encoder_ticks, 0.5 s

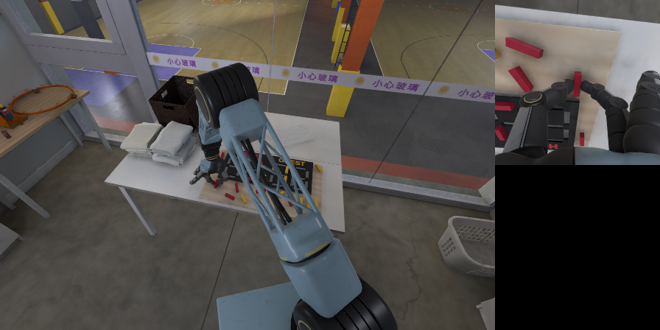R joints -20 55 -6 91 9 34 -58, 760 202 34, 0 0 -100, 38 92 0, 9, tips 0 -18 176, 30 115 165, 0 15 178, -30 117 163. Torso joints 424. Camera 18 188 929, 67 -13 -73, -19 -98 0
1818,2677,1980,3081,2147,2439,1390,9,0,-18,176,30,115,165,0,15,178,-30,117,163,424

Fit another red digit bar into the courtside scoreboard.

1832,2644,1979,3091,2140,2461,1381,0,0,-14,175,30,118,163,0,9,176,-30,111,167,424
